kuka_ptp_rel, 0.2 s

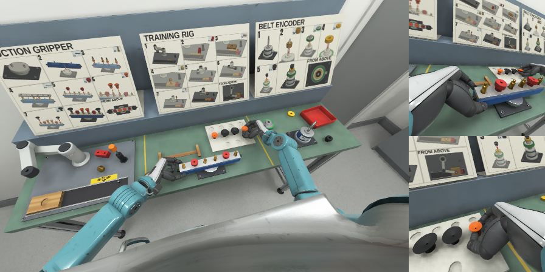R joints 3 13 12 83 46 -35 20, 510 -316 8, 43 60 -67, 81 -58 0, 4, tips 18 33 106, 18 59 108, 6 44 70. L joints 5 28 -45 107 17 -27 68, 367 4 45, 0 -79 -62, -100 -1 0, 17, tips 15 -25 124, 14 -69 125, 6 -45 63. Torso joints 419. Base. Head -14 54. Camera 106 -18 616, 56 -14 -81, -25 -97 0

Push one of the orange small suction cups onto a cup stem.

R: GRIP(0.0)
R: SET_thumb({thumb_x 0.1, thumb_y 1.0, thumb_z -0.1})
R: SET_middle({middle_x 0.0, middle_y 0.0, middle_z -1.7})
L: GRIP(1.8)
